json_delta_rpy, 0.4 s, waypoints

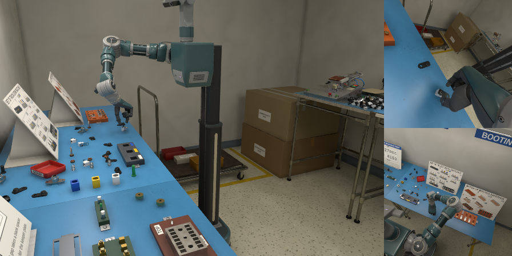R 387 -77 953, 1 0 -100, -87 -50 -1, 17, tips 15 24 124, 15 69 126, 6 43 74, -10 40 66, -22 39 59. Base. Camera 652 1424 1389, -39 -87 -30, -92 40 1

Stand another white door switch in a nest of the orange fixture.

{"arm": {"position": {"x": 1.0, "y": -1.0, "z": -26.1}, "rotation": {"roll": 0.3, "pitch": 0.5, "yaw": 1.0}, "thumb": {"thumb_x": -0.2, "thumb_y": -0.3, "thumb_z": 0.0}, "index": {"index_x": -0.2, "index_y": -0.2, "index_z": 0.0}, "middle": {"middle_x": -0.1, "middle_y": 0.1, "middle_z": 0.2}, "ring": {"ring_x": 0.0, "ring_y": -0.1, "ring_z": -0.1}, "little": {"little_x": 0.2, "little_y": 0.0, "little_z": 0.0}}, "base": {"forward": 0.0, "left": -0.1, "turn_left": 0.0}}
